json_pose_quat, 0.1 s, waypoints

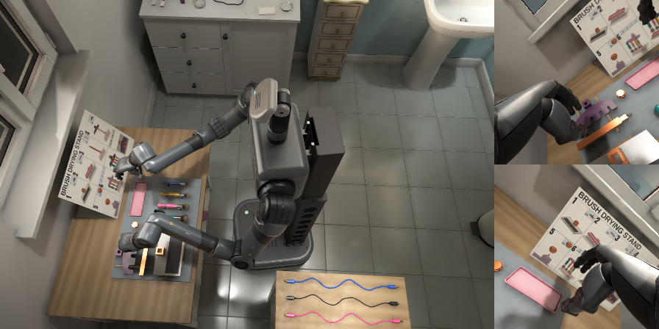R 649 -107 171, 0 0 -100, 99 -15 0, 68, tips 17 5 124, 27 89 125, 6 89 125, -13 40 67. L 615 197 175, -1 1 -100, -99 15 1, 30, tips 17 -23 123, 26 -70 124, 6 -70 124, -13 -40 67. Base. Camera 204 591 1597, -4 -44 -90, -99 10 -1
{"right": {"position": [0.649, -0.107, 0.171], "rotation": [0.001, -0.757, -0.653, -0.003], "gripper": 0.068, "thumb": [0.017, 0.005, 0.124], "index": [0.027, 0.089, 0.125], "middle": [0.006, 0.089, 0.125], "ring": [-0.013, 0.040, 0.067]}, "left": {"position": [0.615, 0.197, 0.175], "rotation": [0.001, -0.651, 0.759, 0.005], "gripper": 0.030, "thumb": [0.017, -0.023, 0.123], "index": [0.026, -0.070, 0.124], "middle": [0.006, -0.070, 0.124], "ring": [-0.013, -0.040, 0.067]}, "base": [0.000, 0.000, 0.000]}

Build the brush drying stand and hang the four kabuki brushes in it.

{"right": {"position": [0.649, -0.106, 0.160], "rotation": [0.000, -0.756, -0.654, -0.003], "gripper": 0.069, "thumb": [0.017, 0.004, 0.124], "index": [0.028, 0.089, 0.125]}, "left": {"position": [0.614, 0.196, 0.164], "rotation": [-0.002, -0.653, 0.758, 0.004], "thumb": [0.017, -0.023, 0.124], "index": [0.025, -0.070, 0.125], "middle": [0.006, -0.069, 0.124]}}
